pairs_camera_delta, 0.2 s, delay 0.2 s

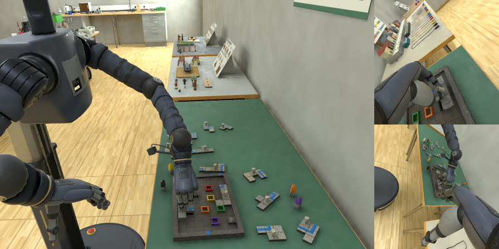R -250 213 613, 4 89 45, 52 -41 75, 96, tips 15 -12 123, 21 106 124, 4 106 125, -13 107 122, -28 104 102. L -18 270 921, 4 90 44, -10 -44 89, 2, tips 15 -34 125, 16 -57 126, 7 -45 63, -10 -43 56, -22 -42 51. Base. Camera 732, -3 -89 -46

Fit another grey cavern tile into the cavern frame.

R: position x=+0 y=+0 z=+1 thumb thumb_x=+0 thumb_y=+0 thumb_z=+0 index index_x=+0 index_y=+0 index_z=+0 middle middle_x=+0 middle_y=+0 middle_z=+0 ring ring_x=+0 ring_y=+0 ring_z=+0 little little_x=+0 little_y=+0 little_z=+0 | L: position x=-2 y=+15 z=+2 rotation rx=+0.1 ry=+0.4 rz=+0.2 grip=-2 thumb thumb_x=+2 thumb_y=-19 thumb_z=-7 index index_x=+3 index_y=+17 index_z=-7 ring ring_x=+0 ring_y=+0 ring_z=+0 little little_x=+1 little_y=+1 little_z=+1
